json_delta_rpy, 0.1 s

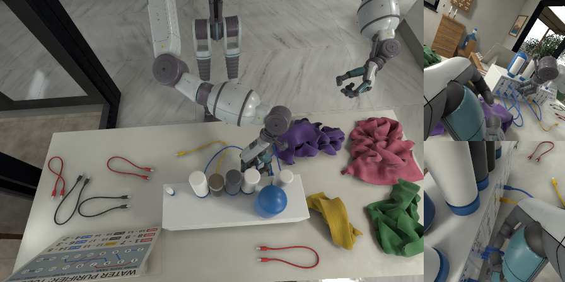R 788 105 88, 46 24 -85, -1 -96 -28, 0, tips 26 43 133, 27 70 136, 9 56 78. L 478 482 191, 8 -90 -43, -98 0 -18, 12, tips 24 -35 133, 26 -81 135, 8 -55 93. Base. Camera 1049 -53 970, -43 -2 -90, 6 100 -5

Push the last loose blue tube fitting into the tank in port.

{}
